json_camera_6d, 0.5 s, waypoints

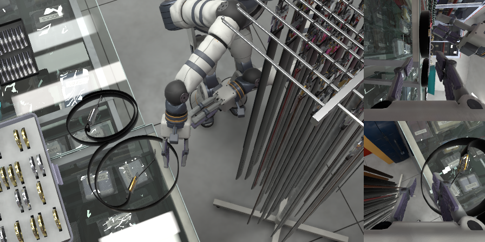R -20 115 1576, -3 83 55, -100 -7 5, 38. L 45 -4 1677, -80 58 -13, -10 -35 -93, 54. Camera 1559, -1 -41 -91
{"right": {"position": [-0.020, 0.115, 1.576], "rotation": [-0.078, 0.547, -0.834, -0.997, -0.067, 0.049], "gripper": 0.038}, "left": {"position": [0.045, -0.004, 1.677], "rotation": [0.590, 0.731, -0.344, -0.102, -0.355, -0.929], "gripper": 0.054}}

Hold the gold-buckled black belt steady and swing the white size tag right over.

{"right": {"position": [-0.102, 0.146, 1.537], "rotation": [-0.208, 0.504, -0.838, -0.970, -0.215, 0.112], "gripper": 0.054}, "left": {"position": [0.044, -0.003, 1.677], "rotation": [0.590, 0.731, -0.343, -0.103, -0.353, -0.930], "gripper": 0.054}}
